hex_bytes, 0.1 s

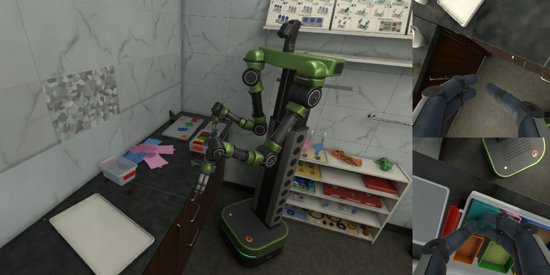R 112 786 1611, 1 100 -3, 12 -3 -99, 4, tips 0 -11 145, 12 11 146, -12 9 146. L 5 717 821, -29 84 -46, -7 47 88, 12, tips 0 15 145, 12 -14 147, -12 -14 146. Base. Camera 866, 3 46 89, 100 -6 0

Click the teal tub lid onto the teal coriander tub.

8018027A9800800800FFF800800800800800800800800800800800800800800800E77800800800800800800800800800800800800
